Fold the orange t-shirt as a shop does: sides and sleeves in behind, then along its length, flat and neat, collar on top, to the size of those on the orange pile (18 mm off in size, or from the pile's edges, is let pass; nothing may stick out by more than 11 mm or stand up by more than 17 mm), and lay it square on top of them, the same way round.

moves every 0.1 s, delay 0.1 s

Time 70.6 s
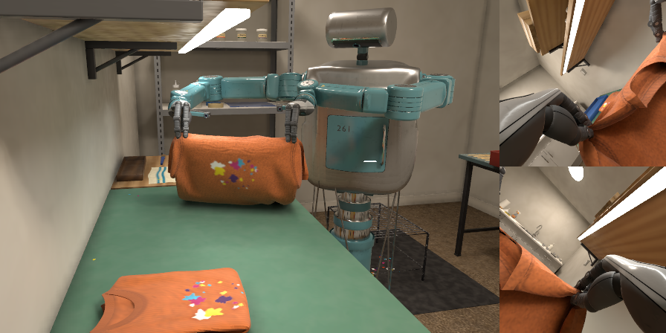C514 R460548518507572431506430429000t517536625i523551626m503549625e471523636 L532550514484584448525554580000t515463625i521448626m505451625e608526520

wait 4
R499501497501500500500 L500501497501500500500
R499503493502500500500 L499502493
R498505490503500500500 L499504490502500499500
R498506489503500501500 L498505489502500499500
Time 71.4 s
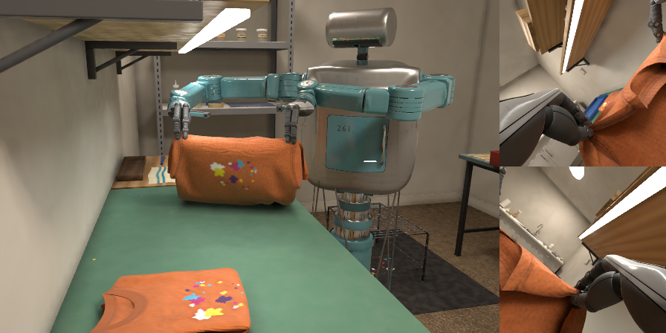C514 R460549516507573432506432427000t517536625i523551626m503549625e470523635 L532550513484585449525553581000t515463625i521448626m505451625e609526520

R498506488503500501500 L498505488502500499500
R497506487504500501500i496478489 L498505487503500499500
R497507486504500501500 L498506485503500499500
R498508485504500501500 L498507484503500499500
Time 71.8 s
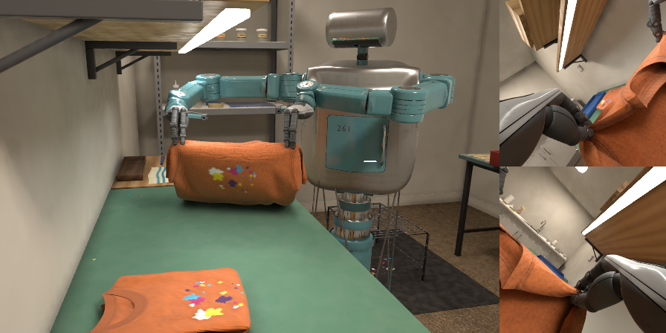C514 R459551511507577436507436424000t517536625i522551626m503549625e469522629 L531553507486587453526549583000t515463625i521448626m505451625e610527519

R498510485505501501500 L498507485503500499500
R497509484505501500500 L498508485503500500500
R497509484504500501500 L498508484504500500500
R498511484505500501500 L498509483504501499500e506500496
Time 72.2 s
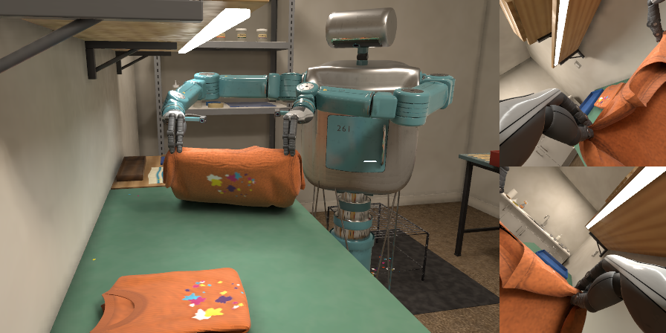C514 R457555504506581442507441419000t517536625i522551626m503549625e468520621 L530556501486589457526545585000t515463625i521448626m505451625e612529518

R498511484505500501500 L499509483503501499500
R498509484505500501500 L499509484503500499500
R498511485506500501500 L499510484505500498500
R498510485506500501500 L498510484506500498500
